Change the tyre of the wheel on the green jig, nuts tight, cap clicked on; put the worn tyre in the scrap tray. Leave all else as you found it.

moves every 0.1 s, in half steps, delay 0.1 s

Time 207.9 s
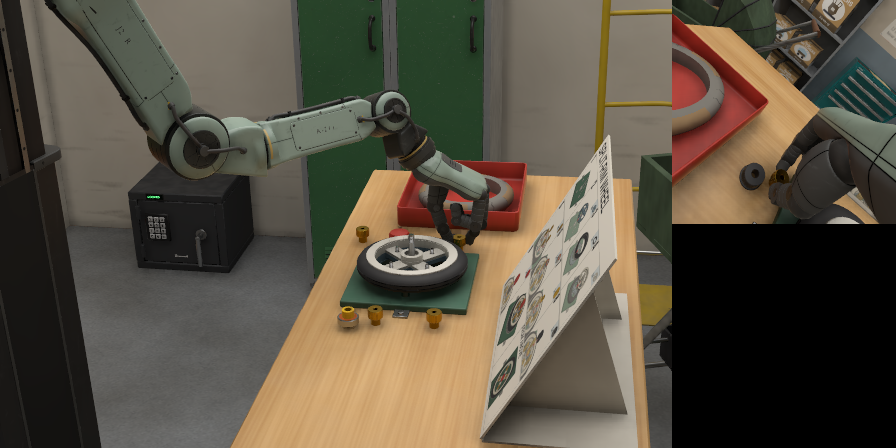C524 R545688666500600501600500493006t519538648i522572650m508552584r487548574e441625620

R488422479
R479420463500498500500m500500496r500501497
R471424450
R465432438500498502500m500500497r500501497
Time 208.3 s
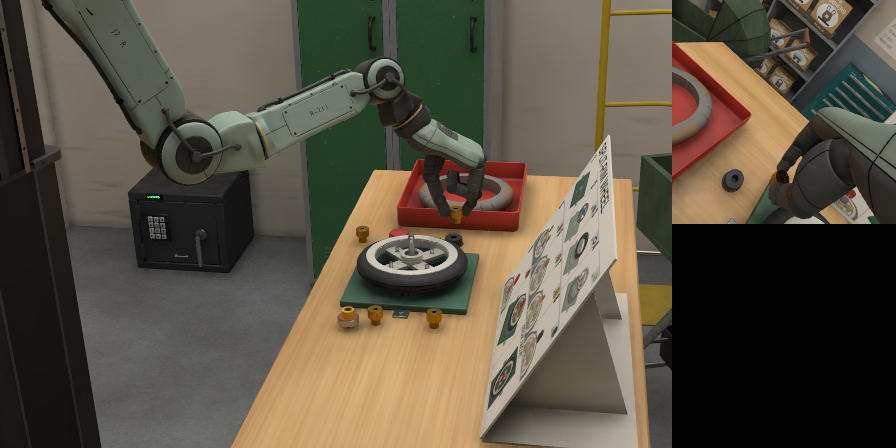C524 R543672662501600500600499493006t519537648i521572650m508553580r486550571e437626617

R462444432m500501498
R461468429500498502500
R461498436t503516496m500501499r500501499
R475534459
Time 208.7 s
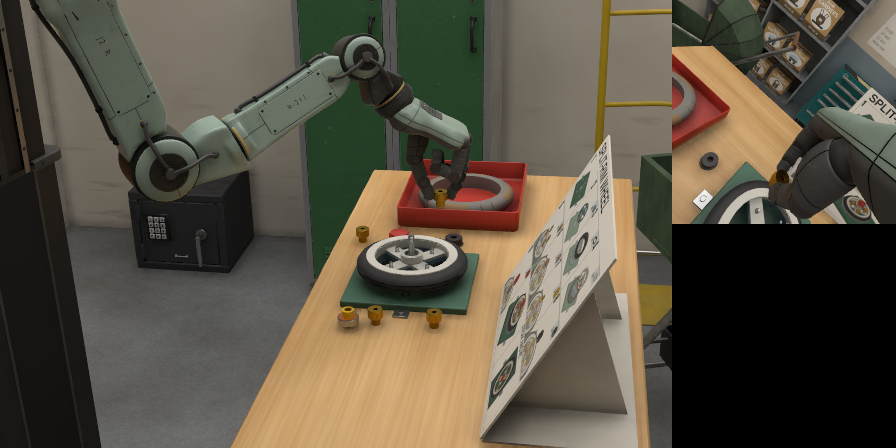C524 R535660648501600500600499495006t519537648i521572650m508553577r486550568e429630610

R492562486
R500566498
R502554500
R500530500
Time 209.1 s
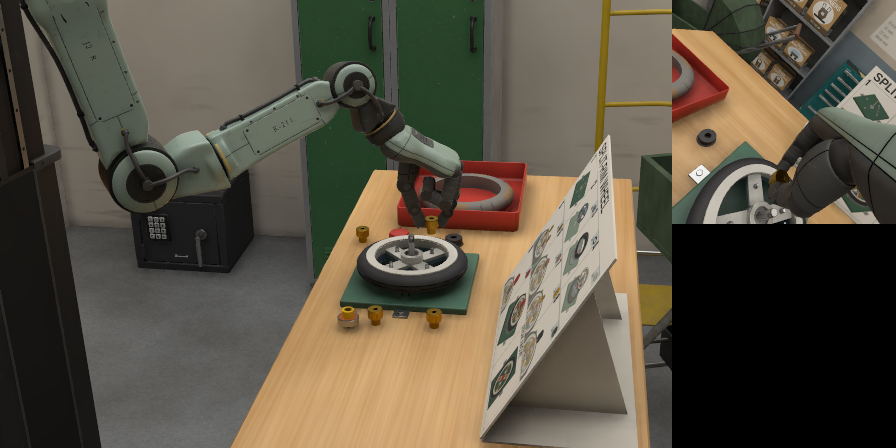C524 R532671642500600500600500495006t519538649i521572650m508554576r486551567e424631606

hold
hold
hold
R502508511500498500500
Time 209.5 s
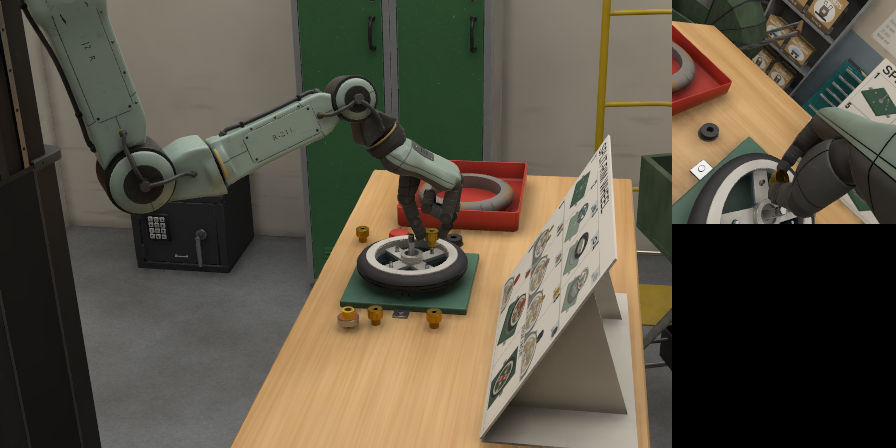C524 R532675642500600500600500495006t519538649i521572650m508554576r486551567e423631606

R502516519
R501520515
R499518506500504500500
R500510500500526500500
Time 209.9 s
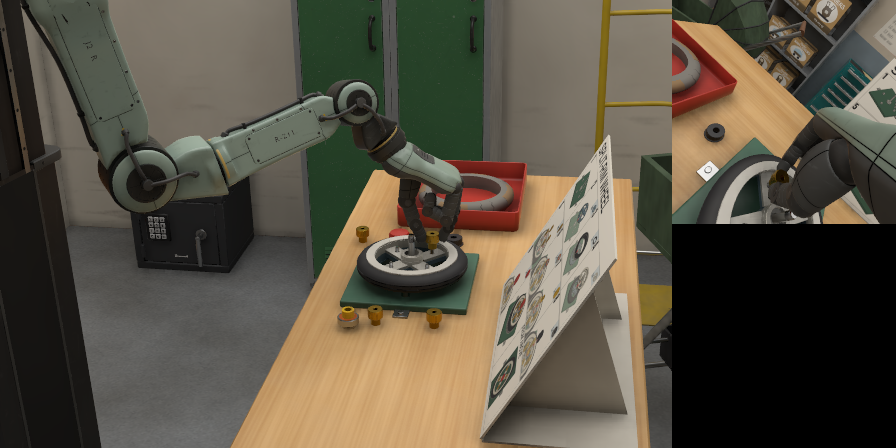C524 R532678645500600500600500496006t519538649i521572650m508554576r486551567e423631607

R500502500500550500500
R500502500500564500500
R500502500500568500500
R500502500498568500500
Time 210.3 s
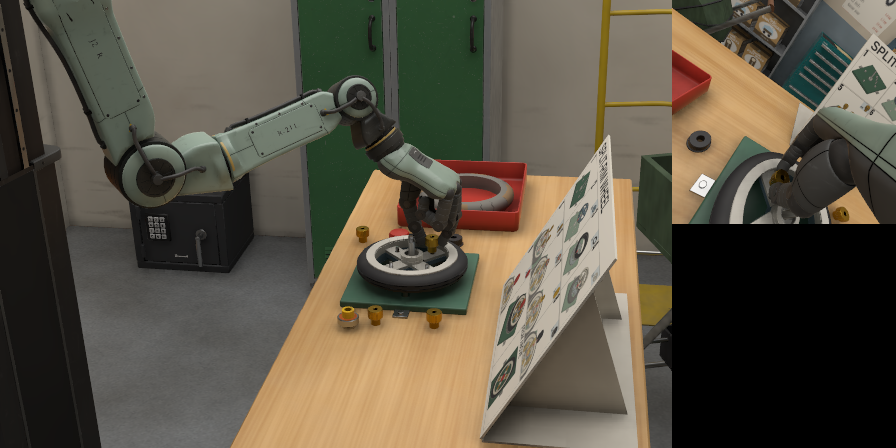C524 R532679645500600501593500465006t519538649i521572650m508554576r486551567e427630610

R500502500498570502500
R500502500500570502500
R500502500500566502500
R500500500498546502500
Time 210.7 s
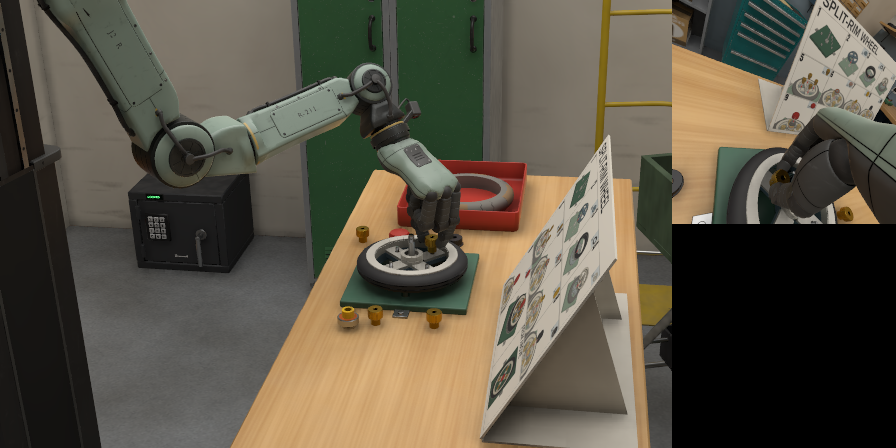C524 R532679645501600501563500423006t519538649i521572650m508554576r486551567e437626619

hold
hold
R500502500t504513496i502488496
Rt502505499i501495499
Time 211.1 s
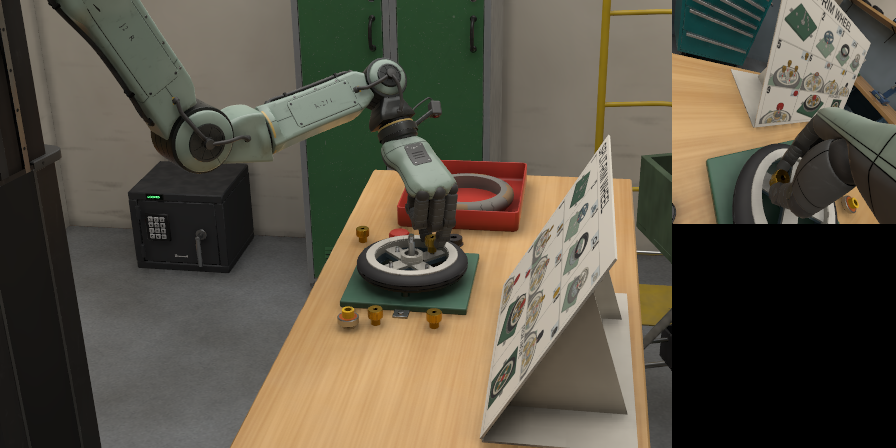C524 R532679645500600499546499411006t519538648i521572650m508554576r486551567e442623623

Rt499500500i500501500
Rt500499500
Rt500499500
Rt500499500i500500499
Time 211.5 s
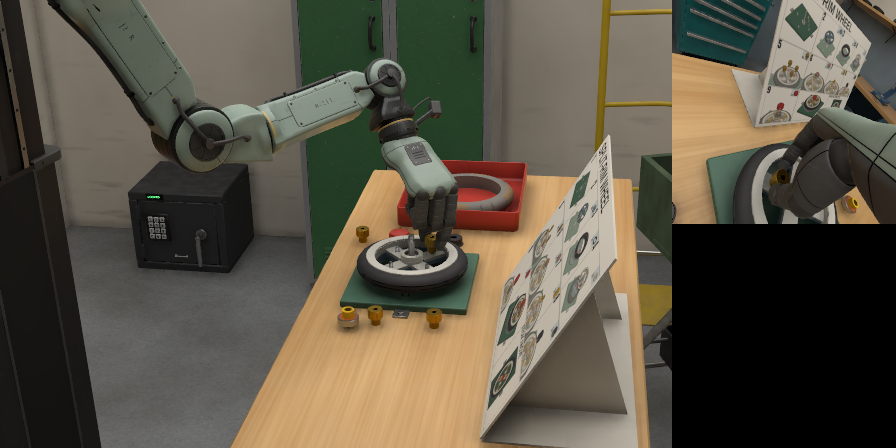C524 R532679645500600499547500412008t518537649i521574650m508554576r486551567e442623623

Rt500498500i499502500
Rt500496500i499504500
Ri499504500
Rt501498500m500500502r500499504
Rt501500500m500500505r500499506
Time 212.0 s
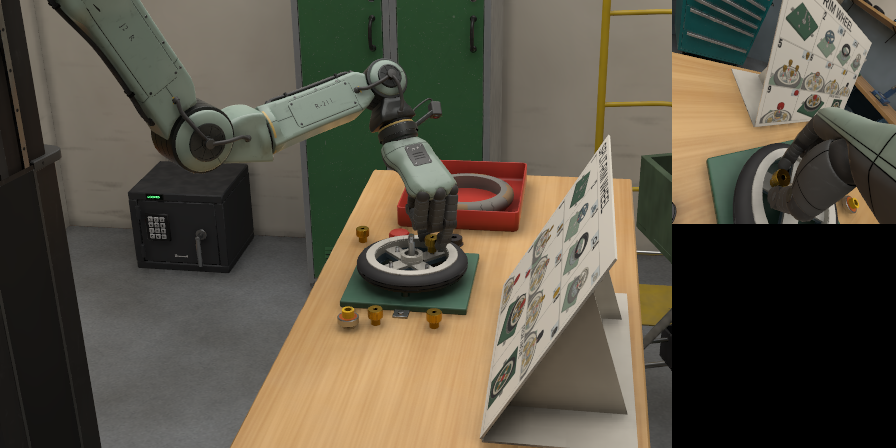C524 R532679645500600499547500412014t518533649i520578650m508554576r486551567e442623623

R500500500500494500500m500499505r500499507
R500498500500484500500m500499509r500499507
R507496505502486500500m500500505r500499506
R516492511m500501505r500499504
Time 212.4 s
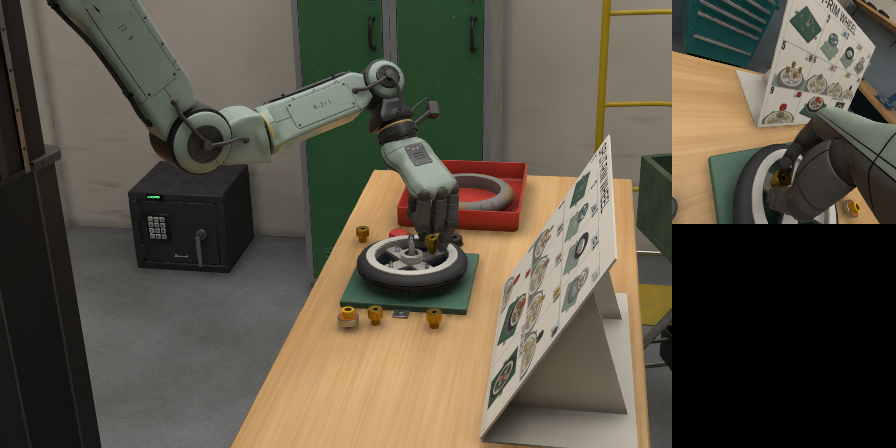C524 R532679645500600499552500414014t519533649i520579650m508553582r487550575e441624622

R513492519m500500503r500499502
R494498521m500500503
R473500505
R459500482m499500502
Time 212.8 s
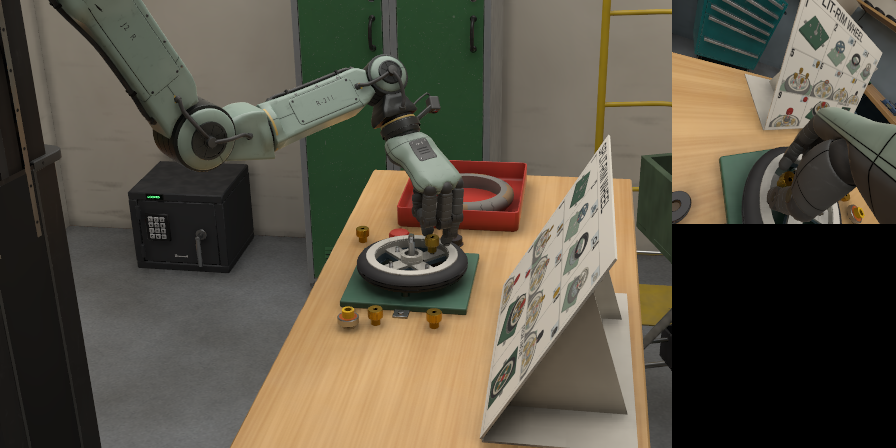C524 R533678649499600500553500416014t519533649i520579650m508553588r487549579e442623624

R473500462i500499500
R503500454500500500500i500495499
R535500478
R546502513i500499500
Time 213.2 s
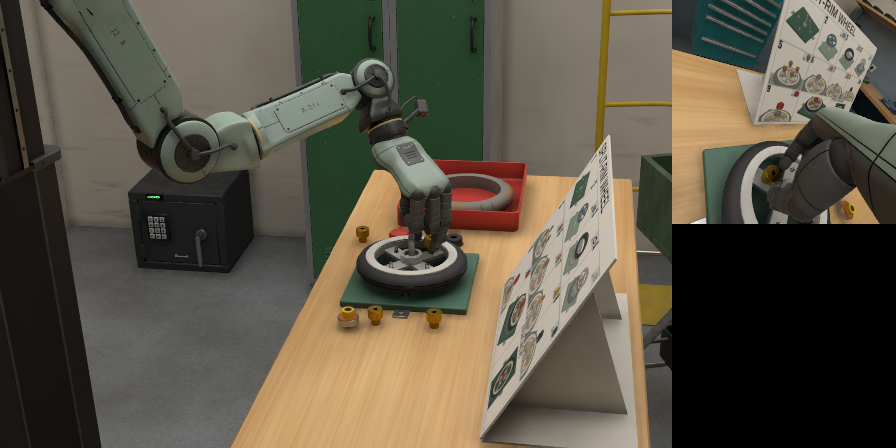C524 R529678642500600500554500416015t519533649i520580650m508553589r487548579e437626619

R527500538
R496500544t505506499
R464500519t502503500
R452498487
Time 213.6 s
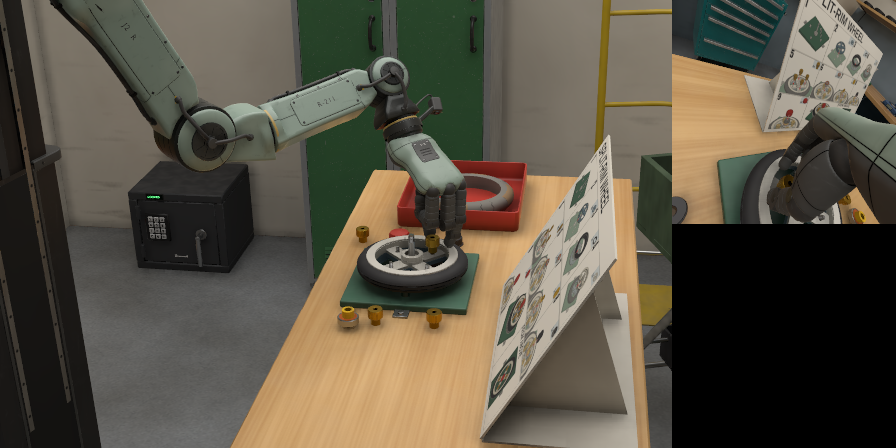C524 R534678648500600500554500416015t519532649i520579650m508553589r487548579e442623623

R473500462
R505502454
R534500480
R546502513
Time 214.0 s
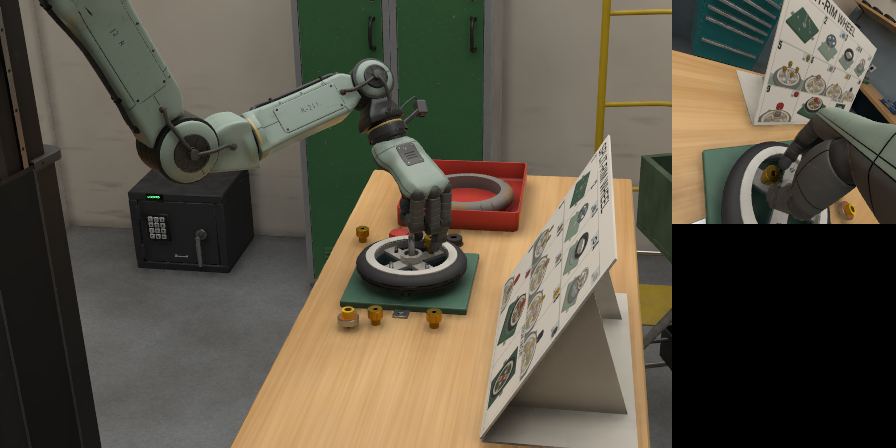C524 R530678642500600500554500416014t520534649i521580650m507553590r487548579e437626619

R527500538
R496500544
R466500520
R454496487
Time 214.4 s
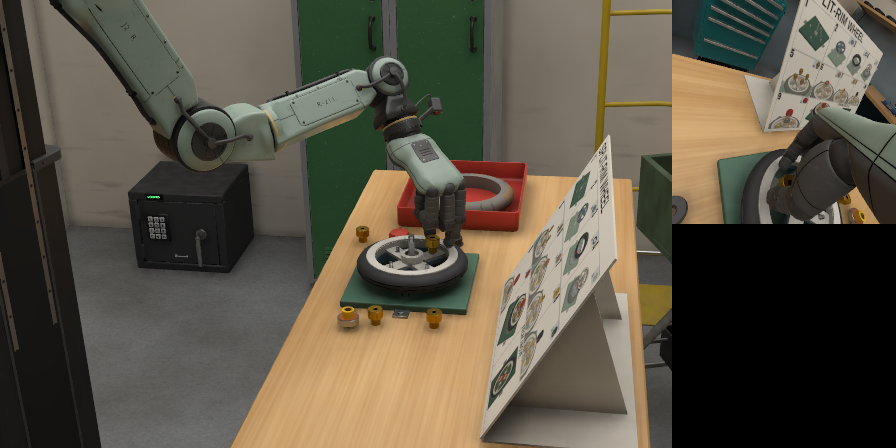C524 R534678648500600500554500416014t519533649i521580650m507553590r487548579e442623623

R473500462
R505502454
R535500478
R546502513
